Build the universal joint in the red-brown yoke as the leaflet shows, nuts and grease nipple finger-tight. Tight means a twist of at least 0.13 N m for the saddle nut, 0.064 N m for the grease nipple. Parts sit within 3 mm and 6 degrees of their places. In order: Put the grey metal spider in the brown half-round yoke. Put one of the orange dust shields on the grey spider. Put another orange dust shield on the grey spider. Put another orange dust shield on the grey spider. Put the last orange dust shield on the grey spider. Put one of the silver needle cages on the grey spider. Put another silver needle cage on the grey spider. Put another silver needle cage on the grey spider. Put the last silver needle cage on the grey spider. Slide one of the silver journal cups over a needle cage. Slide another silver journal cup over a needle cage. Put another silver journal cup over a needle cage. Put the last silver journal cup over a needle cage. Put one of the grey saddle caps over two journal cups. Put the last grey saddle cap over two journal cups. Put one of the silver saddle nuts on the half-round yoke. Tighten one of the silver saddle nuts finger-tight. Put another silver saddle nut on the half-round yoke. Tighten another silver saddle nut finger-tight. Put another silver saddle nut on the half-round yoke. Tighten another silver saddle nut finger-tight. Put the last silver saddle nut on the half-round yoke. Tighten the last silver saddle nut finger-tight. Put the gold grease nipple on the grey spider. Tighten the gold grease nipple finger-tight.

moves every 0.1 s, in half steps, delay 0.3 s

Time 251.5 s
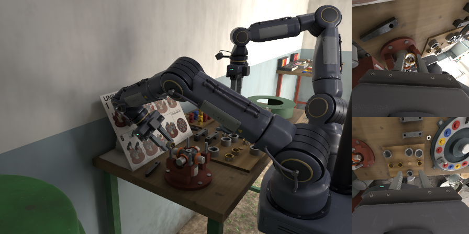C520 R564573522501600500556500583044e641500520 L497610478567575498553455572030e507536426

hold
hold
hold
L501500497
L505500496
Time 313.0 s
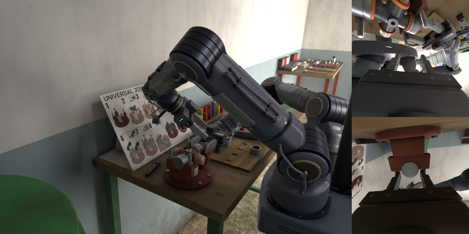C520 R522607475443500418582500443053e616574561 L528591469571569513505476597054e514517395

R560470579525478491500 L435500400500514525500
R571484592530472489500e531384474 L433498401500514525500
R576498602534468488500e526406472 L431500401499514526500
R579512604534468488500 L438500407499514526500
R578524602534466488500 L447500421499512522500
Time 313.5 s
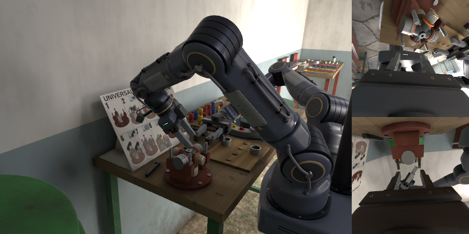C520 R531601487450511414587502450053e623553559 L513591448557582508519477596054e521512384

R577538598531464487500 L462500441499510515500
R565552583528468488500 L480500469
R550560563524474489500 L493500487
R532554537517482494500
R517538517509490497500 L502498499501500502500
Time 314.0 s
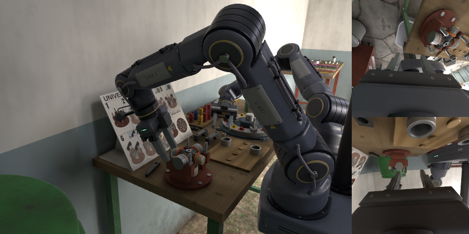C520 R551605513478541411597503478053e627536554 L498591427541591503533482593054e528508376

R506522504
hold
hold
hold
R502506499
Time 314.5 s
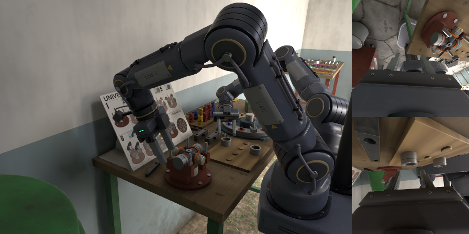C520 R558616522493552415600500491053e623539554 L497591425540592502534483593054e529507376

R502516499e498516507
R502530499e495526510
R501536497e491528510
R501530497502500499500e492522507
R501518497
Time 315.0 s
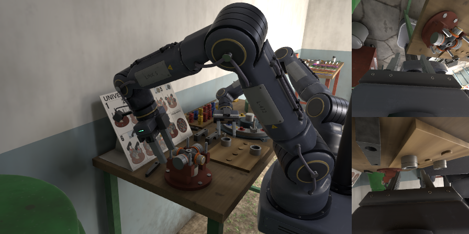C520 R558619523493553415600500491053e623540555 L497591425540592503534483593054e529507376

R502506499
R502502499
hold
hold
R502498499500500500460
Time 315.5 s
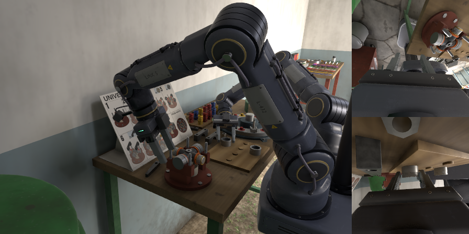C520 R558625522493553416600500491053e622545557 L497591425540592503534483593054e529507376

R502498499500500500460
R502498499500500500460
R501498497500500500460
R501498497500500500490
R501490497500500500490
R499480498501498502490
R486462490510498511500
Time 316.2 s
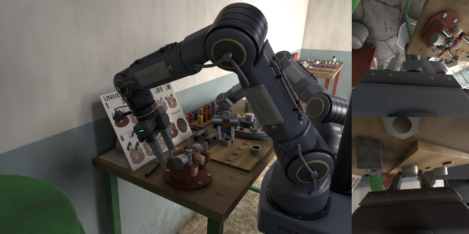C520 R558625522493553416600500491044e622545557 L497591425540592502534483593054e529507376

R467448480523496522500
R441448464540490535500
R416458449552486545500
R400468438562480550500
R397478437565478545500
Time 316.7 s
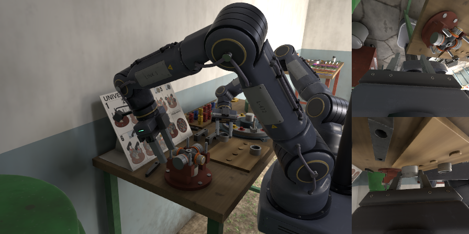C520 R553617520489561422599510494044e623538554 L497591425540592502534483593054e529507376

R396486435565476541500
R400490438566476536500e421448422
R409492441561476529500
R417492445559476522500
R424496446557478516500
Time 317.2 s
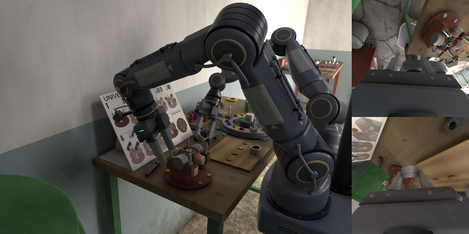C520 R527611504471587460586542528044e612520539 L497591425540592502534483593054e529507376

R426498446558478514500
R426500439561476510500
R428500434564476507500
R449502433561478504500e440512360
R472502438552482503500
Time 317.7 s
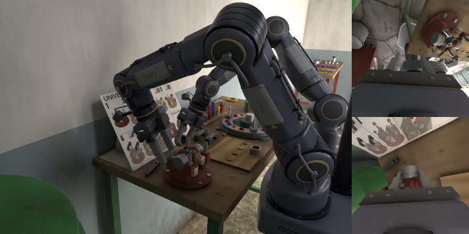C520 R506611490461592500570530565044e592510512 L497591425540592502534483593054e529507376

R494502460532490501500
R505500479
hold
R504500501500500500500
hold
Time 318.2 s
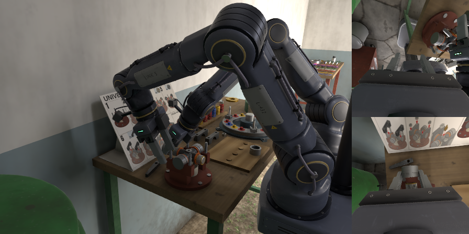C520 R497612475457585530558500582044e579511481 L497591425540592503534483593054e529507376

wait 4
R504498501
hold
hold
hold
R504496501503500501500
hold
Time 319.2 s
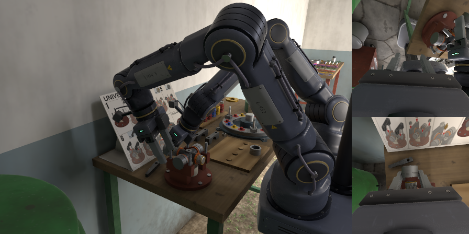C520 R498612475457585530558500582044e578511480 L497591425540592503534483593054e529507376

R508496497
R511498496
R514498493
R516496490
R519496487
R523498488
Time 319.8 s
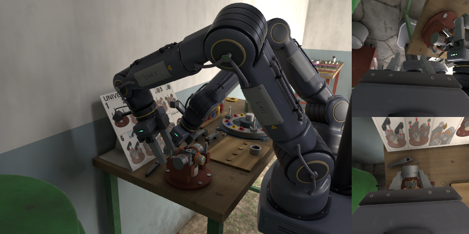C520 R499612474457585531558499582044e579511479 L497591425540592503534483593054e529507376

R523498488
R519498489
R514496491
R509496495
hold
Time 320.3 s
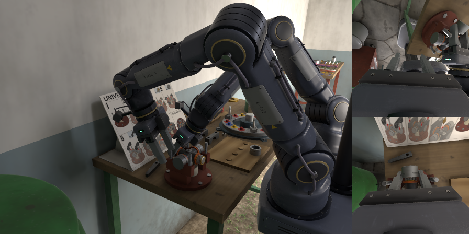C520 R503612471457585531558499582044e581509477 L497591425540592503534483593054e529507376

R506498498
hold
hold
R506498498500500500510
R506498498500500500508
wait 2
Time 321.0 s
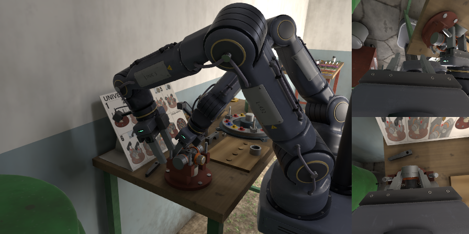C520 R504612470457584531558500582044e582508476 L497591425540592503534483593054e529507376

hold
R503500501
hold
R501494502
R501484502
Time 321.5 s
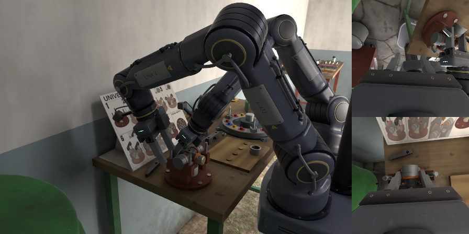C520 R505612470457585531558499582052e582508476 L497591425540592503534483593054e529507376

R501468502
R503452503502498499500
R513434506507494491500
R528422513517486481500
R558430526530476464500
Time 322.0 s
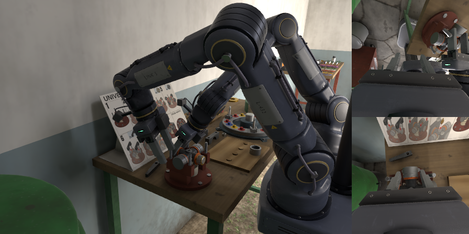C520 R504608470457585531558499582052e583507477 L497591425540592503534483593054e529507376

R587446537540466450500
R611468545542460439500
R625490553540458433500
R630506556536458428500
R631516558532460423500
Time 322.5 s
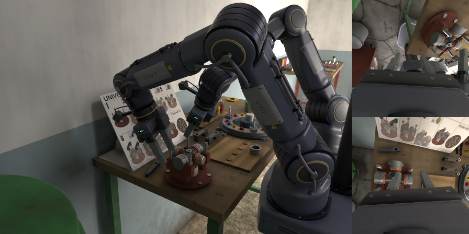C520 R517591476473586544535467587052e592502482 L497591425540592503534483593054e529507376

R631524558526462419500
R630530556519464417500
R627536555513466417500e474518522
R622542552509470416500
R617552550502474415500
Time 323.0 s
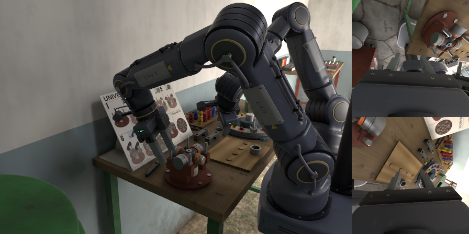C520 R550594490509577563471441576052e595500486 L497591425540592503534483593054e529507376

R611560545498478416500
R589566536496482427500
R567566527494488441500
R535548515497494467500
R517530507497498486500
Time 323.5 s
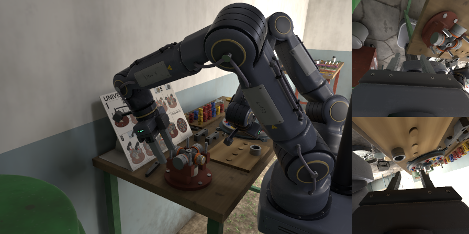C520 R579607502542555572422481560052e585507491 L497591425540592503534483593054e529507376

R504514501
R502504499500500500500
hold
hold
R503508501
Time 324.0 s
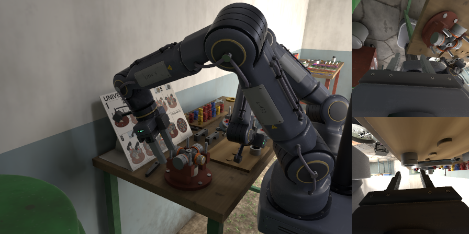C520 R585617505551547572418500557052e573518491 L497591425540592503534483593054e529507376

R503518501
R503530501
R502538499
R502532499
R502520499
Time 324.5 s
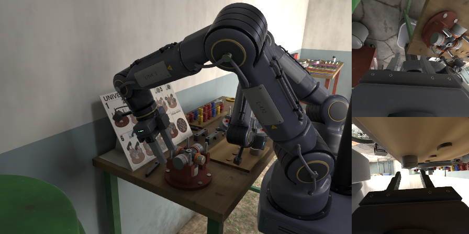C520 R585619505550547573418500557052e572520491 L497591425540592503534483593054e529507376

hold
hold
hold
R503500501501500502460
R503500501501500502460
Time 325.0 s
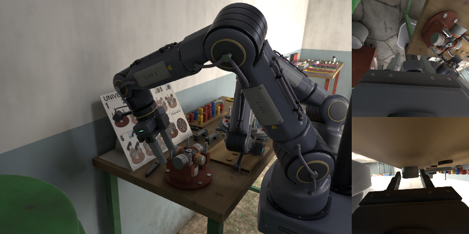C520 R585625505550547573418500557052e567525490 L497591425540592503534483593054e529507376

R502500499500500500460
hold
hold
hold
hold
R503498501500500500460
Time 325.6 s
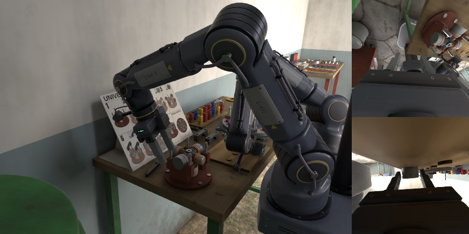C520 R585625505550547573418500557052e567525490 L497591425540592503534483593054e529507376

R503498501500500500490
R503498501500500500490
R503494501500500500490
R502486499
R498470494492498496500
R490450482478494491500
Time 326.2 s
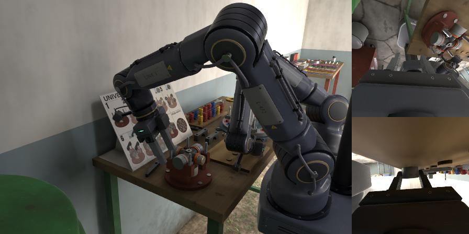C520 R585625505550547573418500557044e567525490 L497591425540592503534483593054e529507376

R473438461457490481500
R456438435437482471500
R438446416420474467500
R430458404413466469500
R424470399411462476500
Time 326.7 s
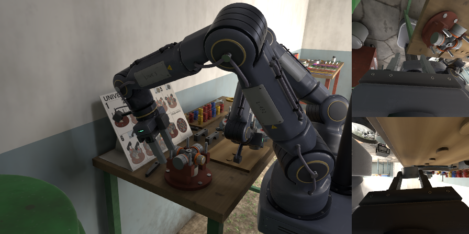C520 R582616501551554567416514553044e575517495 L497591425540592503534483593054e529507376

R418480395409458483500e484536544
R414488395408454492500e472550542
R413494397410450498500
R411502404413448507500
R407514410414448514500
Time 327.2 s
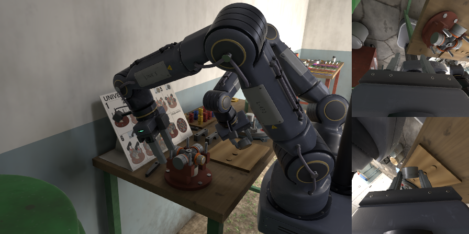C520 R564606477552580530417555497044e579517506 L497591425540592503534483593054e529507376

R409526428422452519500
R419534457435460521500
R438530480455472518500
R463520496478486510500
R484510502492496503500
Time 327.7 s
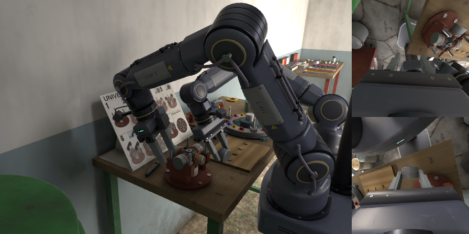C520 R540607454543589486433521429044e570534514 L497591425540592503534483593054e529507376

hold
hold
hold
R503498501
R501498504
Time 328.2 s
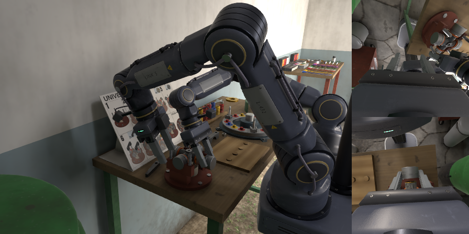C520 R530612452539588473442500418044e567543516 L497591425540592503534483593054e529507376

R498498505501500502500
R496498506
R492498507
R491498510
R488498513500498500500
R484498514
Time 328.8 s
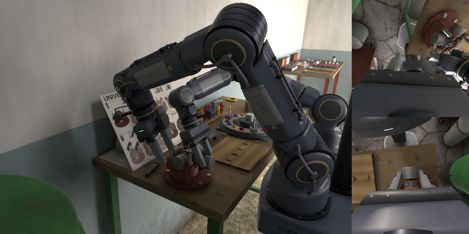C520 R529612452538589473442500419044e567543516 L497591425540592503534483593054e529507376

R484498514
R487498511
R490496508
R496496506
hold
